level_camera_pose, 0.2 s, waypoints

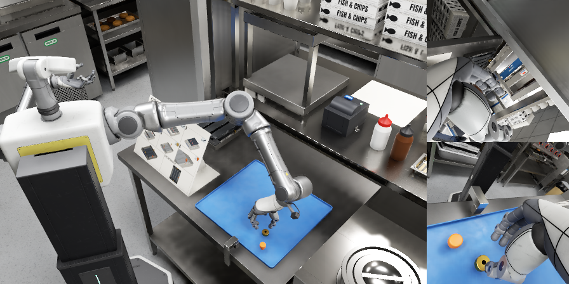R 136 1179 891, 0 100 0, -98 0 18, 34, tips 14 26 134, 25 76 135, 7 76 135, -11 43 71. L -657 903 1640, 77 -62 11, -61 -78 -13, 50, tips 13 -17 134, 26 -84 135, 7 -84 135, -11 -44 71. Base. Camera 2113, -3 65 76, 100 5 0
R534795473500600500402500518034t500500500i500500500m500500500r500500500 L336726660577438511439422487050t500500500i500500500m500500500r500500500 B500500500

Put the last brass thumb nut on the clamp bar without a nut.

R537800473500600500402500518034i501500500m500499500r500500499 L336726660577438511439422487051i500499500m500499500
